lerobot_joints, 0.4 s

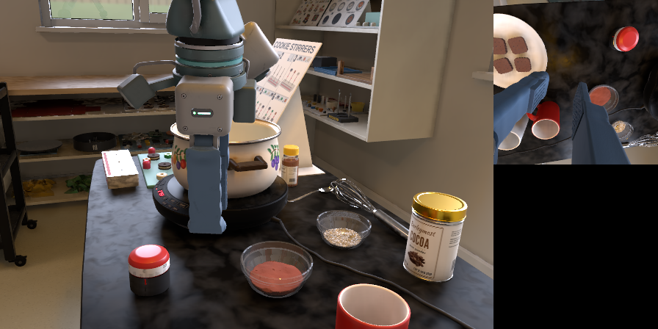R joints -4 32 117 15 32 -13, 504 72 208, -2 14 -99, -7 99 14, 38. Torso joints 247. Base. Camera 582 -352 397, -9 94 -32, 99 10 2
{"j1.pos": -4.4, "j2.pos": 32.0, "j3.pos": 116.8, "j4.pos": 15.5, "j5.pos": 32.2, "j6.pos": -12.8, "grip.pos": 42, "t1.pos": 246.6, "forward.pos": 0.0, "left.pos": 0.0, "turn_left.pos": 0.0}

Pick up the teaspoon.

{"j1.pos": -2.1, "j2.pos": 44.2, "j3.pos": 95.8, "j4.pos": 25.4, "j5.pos": 44.7, "j6.pos": -25.4, "grip.pos": 42, "t1.pos": 246.5, "forward.pos": 0.0, "left.pos": 0.0, "turn_left.pos": 0.0}
